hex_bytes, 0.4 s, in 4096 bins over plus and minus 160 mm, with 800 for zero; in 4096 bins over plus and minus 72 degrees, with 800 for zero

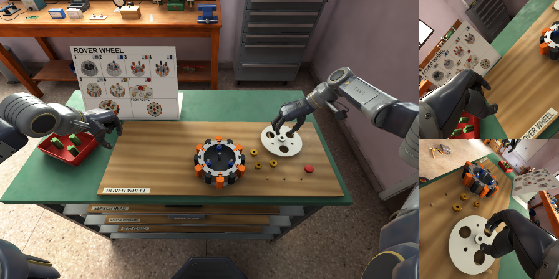R 288 557 476, 0 100 0, -100 0 1, 38, tips 15 20 124, 24 74 125, 6 73 125, -10 40 66, -22 39 60. L -294 466 366, 0 100 0, -27 0 -96, 23, tips 15 -20 125, 15 -73 126, 7 -44 74, -10 -40 66, -21 -39 60. Base. Head 0 52. Camera 640, 0 79 61, 100 0 0

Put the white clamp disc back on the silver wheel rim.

8057F491A8008008009A4800800800800800800800800800800800800800800800800800800800800800C20800800800800800800800800800800800800800800800800800800800800
